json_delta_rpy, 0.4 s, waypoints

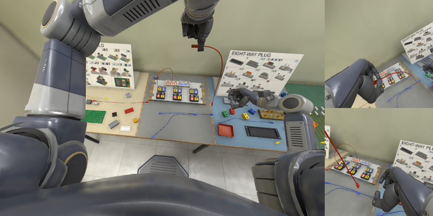R 455 -315 225, 0 50 -87, 100 0 0, 12, tips 17 28 107, 18 66 108, 6 43 74, -10 40 66, -21 39 59. L 455 -81 510, -1 -17 -99, -100 0 1, 0, tips 18 -37 106, 19 -52 108, 7 -45 63, -10 -43 56, -22 -42 51. Base. Camera 99 4 730, 49 5 -87, 9 -100 0

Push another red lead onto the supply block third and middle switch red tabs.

{"right": {"position": {"x": 0.0, "y": 0.1, "z": 0.2}, "thumb": {"thumb_x": 0.0, "thumb_y": -0.1, "thumb_z": 0.0}, "index": {"index_x": 0.0, "index_y": 0.1, "index_z": 0.0}, "middle": {"middle_x": 0.0, "middle_y": 0.0, "middle_z": 0.1}, "ring": {"ring_x": 0.0, "ring_y": 0.0, "ring_z": 0.1}, "little": {"little_x": 0.2, "little_y": 0.0, "little_z": 0.1}}, "left": {"position": {"x": -0.1, "y": 0.0, "z": 0.1}, "thumb": {"thumb_x": 0.0, "thumb_y": -4.2, "thumb_z": -1.9}, "index": {"index_x": 1.1, "index_y": 6.0, "index_z": -4.6}, "middle": {"middle_x": 0.0, "middle_y": -0.1, "middle_z": 0.0}, "ring": {"ring_x": -0.1, "ring_y": -0.3, "ring_z": -0.1}, "little": {"little_x": 0.4, "little_y": 0.0, "little_z": 0.0}}}
